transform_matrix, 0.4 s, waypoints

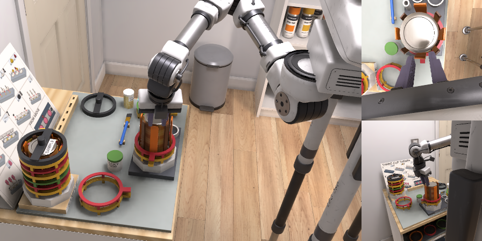R 598 -27 221, 7 -28 -96, -98 -22 -1, 26. Base. Camera 512 894 1005, 2 -77 -64, -99 -9 8
matrix: 0.210 -0.975 0.072 0.598 -0.934 -0.222 -0.282 -0.027 0.290 -0.008 -0.957 0.221; gripper: 0.026
base: 0.000 0.000 0.000

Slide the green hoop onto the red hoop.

matrix: 0.593 -0.782 0.193 0.587 -0.747 -0.623 -0.231 -0.122 0.300 -0.007 -0.954 0.221; gripper: 0.029
